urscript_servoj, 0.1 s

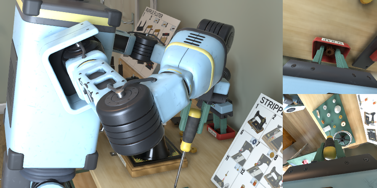R joints 121 95 -90 134 -69 115 -32, 216 -419 287, -22 -1 -97, 94 -26 -22, 29. L joints 83 5 -92 56 -109 74 -126, 562 35 18, 11 0 -99, -1 100 0, 36. Torso joints 503. Base. Camera -176 -1207 696, 31 88 -35, 94 -33 0
servoj([2.1063, 1.6573, -1.5787, 2.3331, -1.2028, 2.0016, -0.5510]) # right
rq_move(188) # right
servoj([1.4492, 0.0919, -1.6008, 0.9748, -1.8957, 1.2847, -2.1947]) # left
rq_move(172) # left
set_torso([0.503])
set_base([0.000, 0.000, 0.0000])

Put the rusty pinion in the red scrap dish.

rq_move(255) # right
servoj([1.4877, 0.1054, -1.5776, 1.0057, -1.8594, 1.3392, -2.1785]) # left
rq_move(148) # left
set_base([0.000, 0.000, 0.0001])
